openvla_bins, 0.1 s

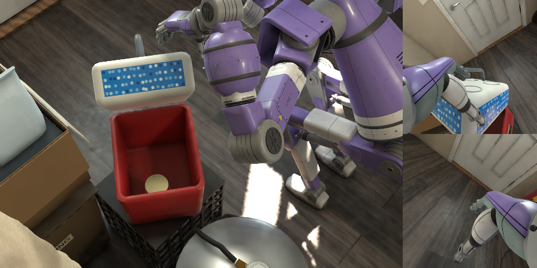R 64 -327 1679, 0 52 86, -73 -58 35, 96, tips 15 -12 123, 21 106 124, 4 106 125, -13 107 122. L -41 -223 1193, -4 51 86, 81 52 -27, 94, tips 15 8 124, 21 -101 126, 4 -101 125, -13 -102 122. Camera 1755, 0 -51 -86

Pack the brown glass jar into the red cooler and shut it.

128 128 128 128 128 128 255 128 128 128 128 128 128 128 128 128 128 128 128 129 128 131 127 129 128 248 128 128 128 128 128 128 128 128 128 128 128 128
